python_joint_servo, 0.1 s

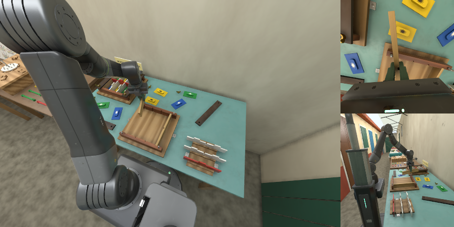R joints 63 40 90 -3 50 9, 215 -469 131, -4 -2 -100, -94 -35 4, 11. Torso joints 501. Base. Head -68 56. Camera -143 -69 710, 21 -52 -83, -93 -37 0
arm.servo_j([1.098, 0.702, 1.566, -0.057, 0.872, 0.153])
arm.gripper.move(0.011)
torso.move(0.501)
base.move(0.000, 0.000, 0.000)
head.move(-1.193, 0.979)

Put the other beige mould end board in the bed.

arm.servo_j([1.054, 0.594, 1.718, 0.000, 0.828, 0.352])
arm.gripper.move(0.000)
head.move(-1.191, 0.978)
